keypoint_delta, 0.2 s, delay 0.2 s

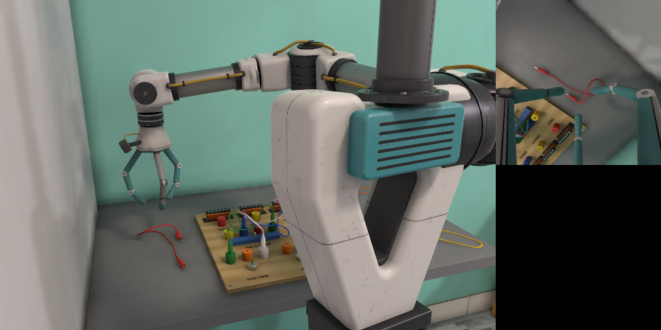R -227 404 914, 0 100 0, -43 0 90, 62, tips 0 -37 188, 32 19 189, -32 19 189. Base. Camera 516, 0 31 95, 100 1 0

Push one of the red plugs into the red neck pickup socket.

R516502475503499541498499457t500516480i486491479m514491479 B500500500
